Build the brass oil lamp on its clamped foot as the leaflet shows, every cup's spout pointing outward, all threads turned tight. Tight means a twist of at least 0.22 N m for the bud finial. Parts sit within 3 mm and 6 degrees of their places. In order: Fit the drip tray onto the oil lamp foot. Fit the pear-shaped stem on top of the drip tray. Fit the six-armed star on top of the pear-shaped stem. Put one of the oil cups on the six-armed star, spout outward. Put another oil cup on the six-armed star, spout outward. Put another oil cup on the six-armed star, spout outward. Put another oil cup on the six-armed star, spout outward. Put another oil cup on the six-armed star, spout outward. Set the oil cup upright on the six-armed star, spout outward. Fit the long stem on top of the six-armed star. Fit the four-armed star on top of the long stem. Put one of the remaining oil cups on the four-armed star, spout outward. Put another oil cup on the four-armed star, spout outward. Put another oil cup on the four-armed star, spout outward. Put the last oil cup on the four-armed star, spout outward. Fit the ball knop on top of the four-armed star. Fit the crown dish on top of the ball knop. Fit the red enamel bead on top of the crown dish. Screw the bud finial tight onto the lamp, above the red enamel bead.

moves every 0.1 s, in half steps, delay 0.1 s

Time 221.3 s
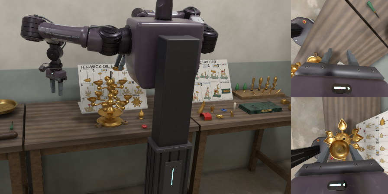C520 R472604646468594488465500594065e567534672 L394639628500600499419500558048e395544559

hold
R503498500
hold
hold
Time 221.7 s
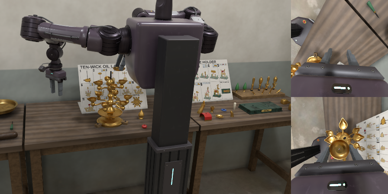C520 R473604646468594488465500594065e567534672 L394639628500600499419500558048e395544559

R506498499
hold
hold
hold
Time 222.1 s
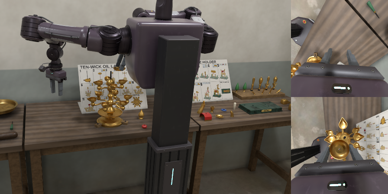C520 R473604646468594488465500594065e567534672 L394639628500600499419500558048e395544559

R504496498
hold
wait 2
R489498502503500502500
R472498505505500504500
